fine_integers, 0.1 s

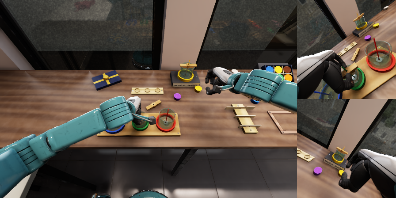R 526 -241 987, 25 21 -95, 97 -11 23, 9, tips 18 30 107, 18 63 108, 6 44 74. L 424 38 917, 0 -14 -99, -100 -1 0, 9, tips 18 -30 106, 18 -63 108, 6 -45 63. Base. Head 0 51. Camera 132 0 1394, 63 0 -78, 0 -100 0
52627,-24129,98748,22707,20853,5167,852,1781,3011,10659,1778,6337,10777,646,4389,7393,42378,3753,91686,21543,-21419,1556,894,1784,-2996,10611,1795,-6318,10795,637,-4462,6312,0,0,0,-4,8915

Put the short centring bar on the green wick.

52630,-24123,98750,22707,20853,5166,850,1777,2981,10680,1838,6367,10780,644,4372,7371,42379,3754,91787,21544,-21417,1560,1302,1783,-2670,10711,1801,-6649,10802,639,-4468,6310,2,-17,0,-11,8912
